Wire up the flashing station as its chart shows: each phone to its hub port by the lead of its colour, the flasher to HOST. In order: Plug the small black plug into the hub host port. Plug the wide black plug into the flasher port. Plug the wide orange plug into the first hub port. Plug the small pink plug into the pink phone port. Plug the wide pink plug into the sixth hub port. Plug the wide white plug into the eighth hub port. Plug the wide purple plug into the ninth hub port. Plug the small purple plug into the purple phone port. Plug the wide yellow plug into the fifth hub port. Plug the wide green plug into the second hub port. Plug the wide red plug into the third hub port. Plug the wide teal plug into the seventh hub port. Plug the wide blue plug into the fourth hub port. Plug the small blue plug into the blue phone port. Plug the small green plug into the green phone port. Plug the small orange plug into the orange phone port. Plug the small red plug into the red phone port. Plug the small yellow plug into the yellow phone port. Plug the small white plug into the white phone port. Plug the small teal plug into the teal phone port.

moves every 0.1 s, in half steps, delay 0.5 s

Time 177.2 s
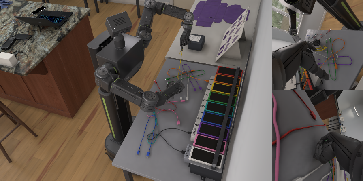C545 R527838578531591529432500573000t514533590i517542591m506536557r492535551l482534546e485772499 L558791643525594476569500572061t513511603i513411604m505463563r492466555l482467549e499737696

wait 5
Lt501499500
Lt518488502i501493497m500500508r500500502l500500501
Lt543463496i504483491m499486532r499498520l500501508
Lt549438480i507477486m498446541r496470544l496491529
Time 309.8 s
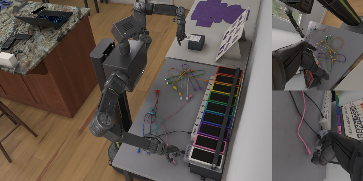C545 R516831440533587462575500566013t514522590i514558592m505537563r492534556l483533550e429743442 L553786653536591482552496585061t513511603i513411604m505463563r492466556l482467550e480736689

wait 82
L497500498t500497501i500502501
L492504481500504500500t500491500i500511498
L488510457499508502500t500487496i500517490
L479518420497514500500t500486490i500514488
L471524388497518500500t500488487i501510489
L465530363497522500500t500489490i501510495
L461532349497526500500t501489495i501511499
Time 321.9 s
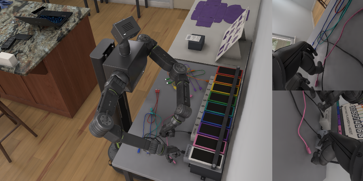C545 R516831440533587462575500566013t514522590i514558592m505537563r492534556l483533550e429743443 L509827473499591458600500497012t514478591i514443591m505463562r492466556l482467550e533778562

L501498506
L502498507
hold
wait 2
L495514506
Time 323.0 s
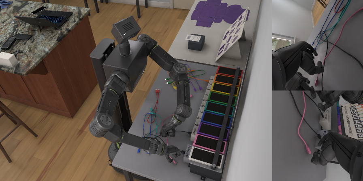C545 R516831440533587462575500566013t514522590i514558592m505537563r492534556l483533550e429743443 L509827474499591458600500497012t514478591i514443591m505463562r492466556l482467550e534779562

L496528505
hold
hold
hold
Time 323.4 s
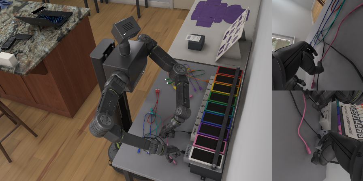C545 R516831440533587462575500566013t514522590i514558592m505537563r492534556l483533550e429743443 L508833475499591458600500497012t514478591i514443591m505463562r492466556l482467550e533783564

hold
Lt500497500i500502501
Lt500495500i500504501
Li500505500
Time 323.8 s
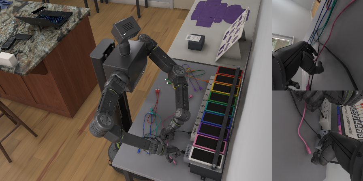C545 R516831440533587462575500566013t514522590i514558592m505537563r492534556l483533550e429743443 L507838476499591458600500497012t514478591i514443591m505463562r492466556l482467550e532785563

Li501506500
Li501506500
Lt500499500
Lt500498500
Lt500498500
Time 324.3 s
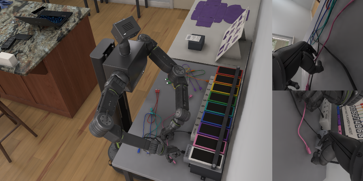C545 R516831440533587462575500566013t514522590i514558592m505537563r492534556l483533550e429743443 L507838476499591458600500497007t514474591i515446592m505463562r492466556l482467550e532785564

hold
Lt500498498i500503498r500500499
Lt500498500i500500499r500501500
Lt500499499i500502499r500500499
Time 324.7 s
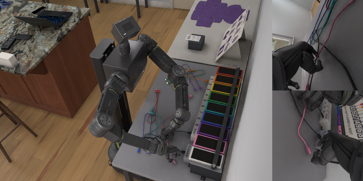C545 R516831440533587462575500566013t514522590i514558592m505537563r492534556l483533550e429743443 L507838476499591458600500497001t514472591i516452592m505463562r492466556l482467550e532785564

Lt501497499i501503499m500500498r500500499l501500498
Lt500499500i500499500m500500501r500499500l501500500
Li500498501m500500501r500500501
Ll500500501
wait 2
L499496502
L497484500
L496468499
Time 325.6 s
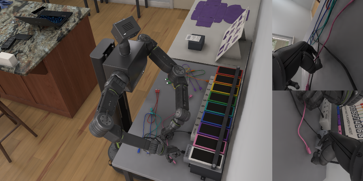C545 R516831440533587462575500566013t514522590i514558592m505537563r492534556l483533550e429743443 L507838476499591458600500497000t515468590i516452592m505463563r492466555l482467550e532785564

L492456497
L491450495e507470488
L487448490503500500500
L485450490506500499500
L483452489507500501500
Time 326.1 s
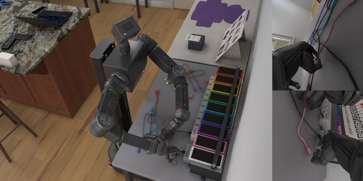C545 R516831440533587462575500566013t514522590i514558592m505537563r492534556l483533550e429743443 L507836475499591458600500497000t515469590i516452592m505463563r492466556l482467550e532784563

L485456490507500501500
L488470493
L494484498
hold
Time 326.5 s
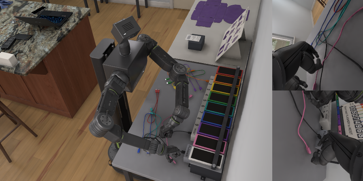C545 R516831440533587462575500566013t514522590i514558592m505537563r492534556l483533550e429743443 L506828474499591459600500497000t515469590i516452592m505463563r492466556l482467550e533779561

hold
hold
L504512508t500506501i499494500
L509526515496500499500t500507501i499493500
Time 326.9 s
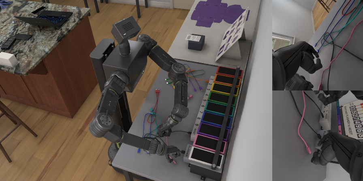C545 R516831440533587462575500566013t514522590i514558592m505537563r492534556l483533550e429743443 L504823472499593462600500497000t515469590i516452592m505463563r492466556l482467550e531775559

L512536517494500501500t500506500
L514540518493500499500
L514542518494500501500
L511542519494502501500t500501500
L509542515
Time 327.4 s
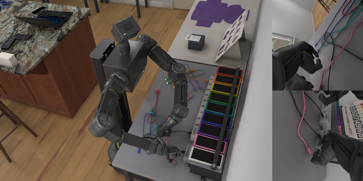C545 R516831440533587462575500566013t514522590i514558592m505537563r492534556l483533550e429743443 L504824473499592462600500497004t514473591i515448592m505463563r492466556l482467550e532776559

L505542509
L501530506498500499500
hold
hold
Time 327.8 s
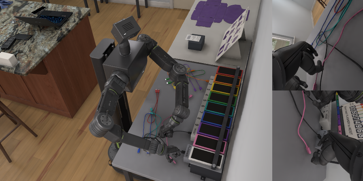C545 R516831440533587462575500566013t514522590i514558592m505537563r492534556l483533550e429743443 L507831475499591459600500497008t514475590i515445592m505463563r492466556l482467550e533781563

hold
hold
Lt500495500i500505500
hold
